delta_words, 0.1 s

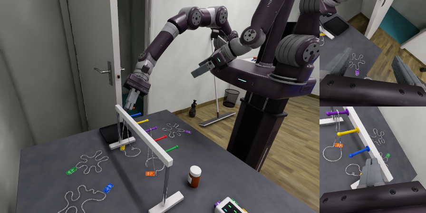R -103 285 557, -25 66 -71, -85 -51 -17, 2. L 179 158 701, -62 63 46, 46 -18 87, 94. Base. Camera 1292, 3 44 90, 100 -6 0

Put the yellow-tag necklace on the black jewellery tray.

R right 0 tipaway 0 open 4 L right 0 B500500500
